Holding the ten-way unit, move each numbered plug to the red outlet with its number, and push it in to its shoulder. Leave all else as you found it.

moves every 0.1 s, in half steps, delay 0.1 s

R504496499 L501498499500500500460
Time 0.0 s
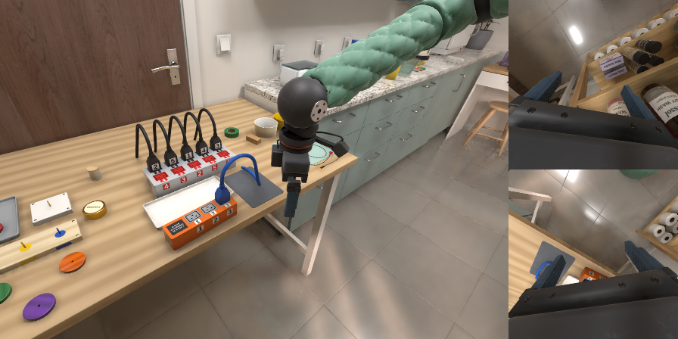C536 R523595358500600500495500400110e626497417 L467602234500600500495500400110e543592143

R506490506503498494500 L508508520514494503460e504502496
R507482519507496485500e449450510 L519522554538484505460e534516495
R509474527510494479500e443446510 L524532574551480507500e568534510
R511468534512490478500 L520528575548484507500
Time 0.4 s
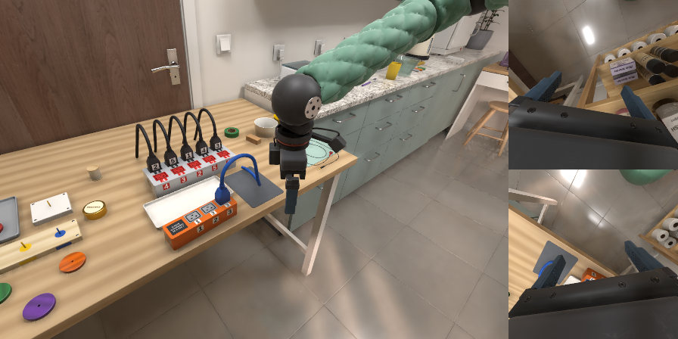C536 R523593362509599505498505400110e618489418 L470607244496598521504522402110e550596143

R512466538510490479500 L516522571542490507500
R512462541509490478500 L514520570538492505460
R513458546508486476500 L513516579538502505460
R510442560506480477500 L513506601542518507460
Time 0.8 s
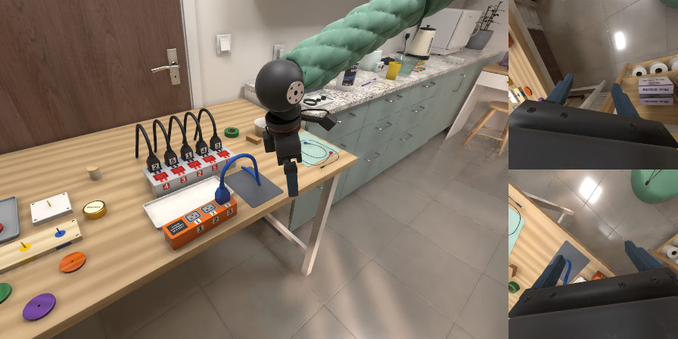C536 R525586370525596513508511401110e614485419 L472612260492587548506548413057e563602150

R507440562503480483500e460384502 L509494599539526509460
R502452548499484493500e468378498 L504490574528524509464
R499458537494488500500e482406493 L503486558521522510500
R502462534493490501500e495426491 L505484554520522512500
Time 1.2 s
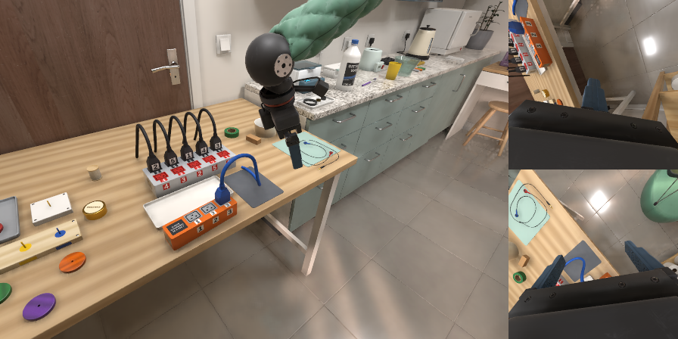C536 R524576382530594516521509403110e606457418 L473611278497574567488566426000e563603156

R501460538493490504500e497428489 L503482555520524515500
R493456548487492512500 L501482568521528519500
R486444561483492522500 L500478581525532523500
R479442567475496532500e535406472 L498478588526536530500
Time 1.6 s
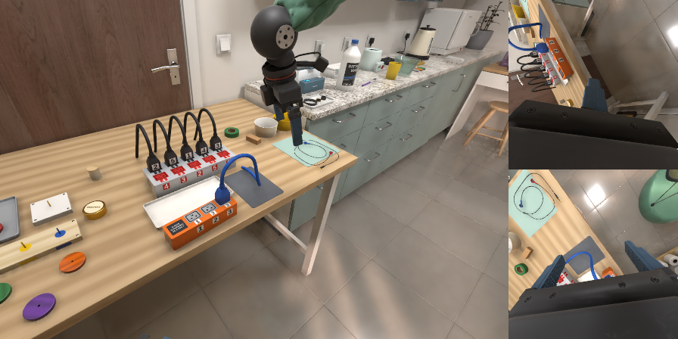C536 R523567393521598508527503404110e609436414 L473607293503563577465573441000e558601162

R470440576472502543500e535406467 L497476598527538540500
R460442580469508552500e542434474 L492476605523536547500
R450444584469514557500e554478490 L489478610520534553500
R440450585472516560500e556524507 L486480613514534555500
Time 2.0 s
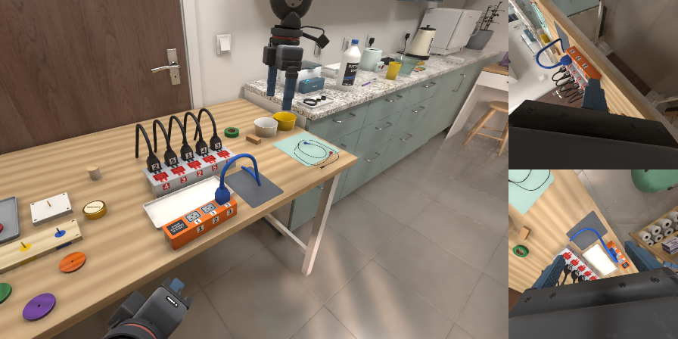C536 R514555410485598486523490403110e619419407 L471603316507551586429563468000e548596173

R435460585476514559500e553562521 L482484611509532558500
R427466586483504552500e542594532 L476482617503534564500
R423476582495488541500e519620540 L471482617499534565500
R422488569508468526500e488636542 L465478614494534566500
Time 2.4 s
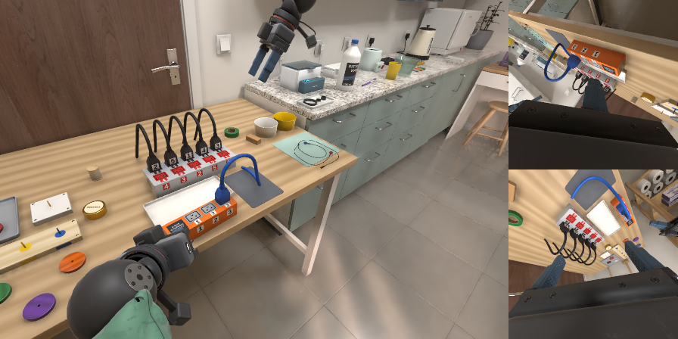C536 R499549429451584475526487404110e629433412 L466600341506551586404526491000e534586189

R424494559518446510500 L459472614492534569500
R441496543520446500500 L458466604492534566500
R464498526516458496500 L458460593492532563500
R484496512511472497500 L460456580493528559500e436394586
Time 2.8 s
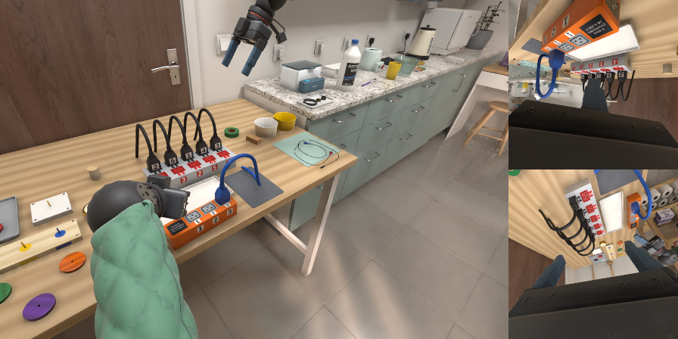C536 R486549440459585468558498419110e622454418 L456595364501558582404478516000e520568208

R496492504507486499500 L460444574496528559500e431380578
L455436566497528558500e432370574
L451420561500528561500e438364571
R503498497 L444408554503526564500e448364567
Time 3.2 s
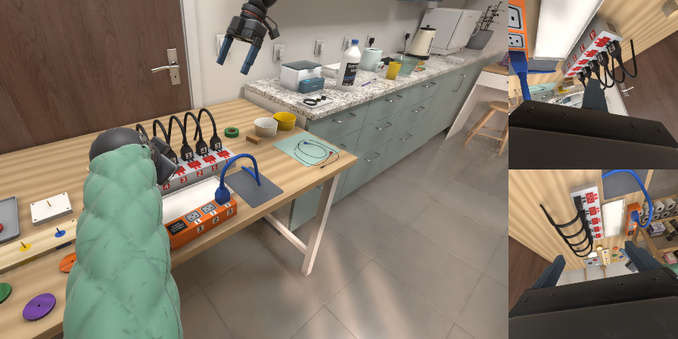C536 R485548441461586468563500423110e621456418 L447583380493558581428441536000e504543219

L444396543506522561500e465384556
L446386530510520560500e479414545
L453380515512514555500e488442528
R503492494 L456374503512510553500e488452520
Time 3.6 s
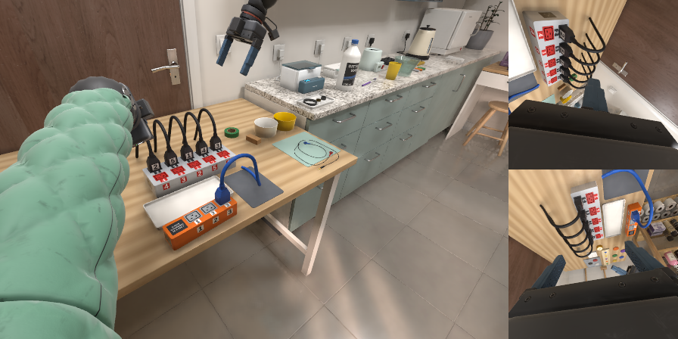C536 R485549441461586468563500422110e620456418 L434561387482547586465415540000e495524222

L465388498509506544500e493458518
L476418495506504533500e498470521
L490450496504502518500
hold
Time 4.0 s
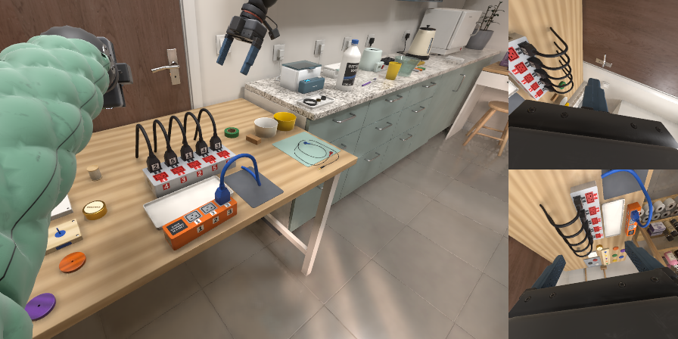C536 R485549440461587468563500422110e621456418 L428543388475538589489407536000e491517220

L504494496
hold
hold
hold
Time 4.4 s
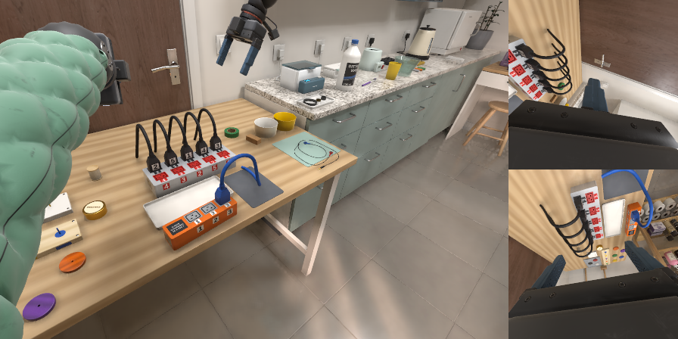C536 R485549441461586468563500422110e620456418 L428543388474538589489407536000e491517220

hold
hold
R506494497
R506492497
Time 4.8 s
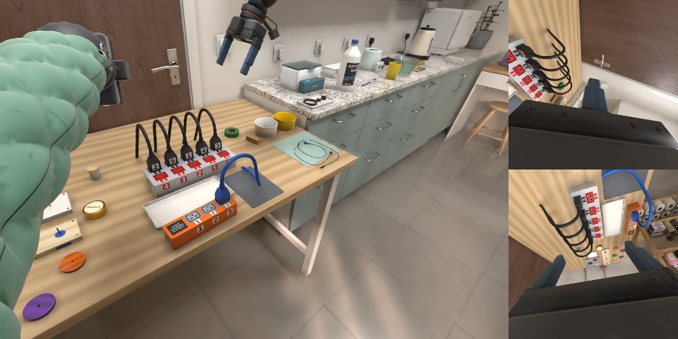C536 R485549440461586468563500422110e621456418 L428543388474538589489407536000e491517220

R504492496
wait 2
R503494497
hold
Re484542507
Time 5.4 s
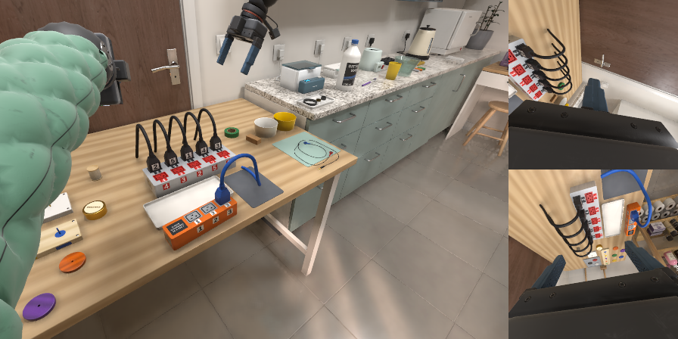C536 R485548440461586468563500422110e621455418 L428543388474538589489407536000e491517220

Re490550507
hold
Re486542505
Re486544505
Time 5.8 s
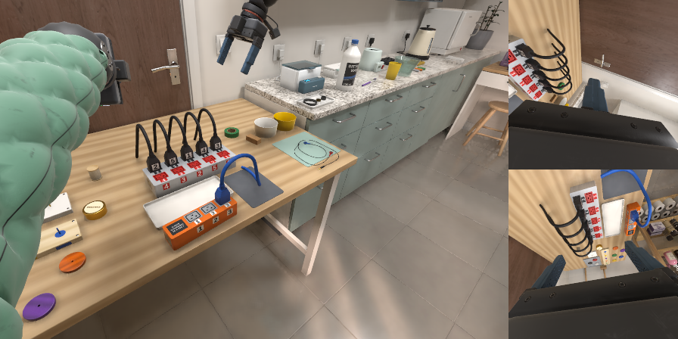C536 R485548440461586468563500422110e622459418 L428543388474538589489407536000e491517220

hold
Re486542505
hold
Re483542505
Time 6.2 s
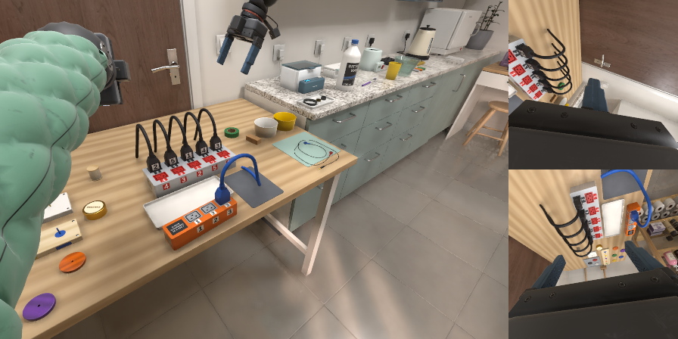C536 R485548440461586468563500422110e623462418 L428543388474538589489407536000e491517220

hold
hold
Re482528504
hold
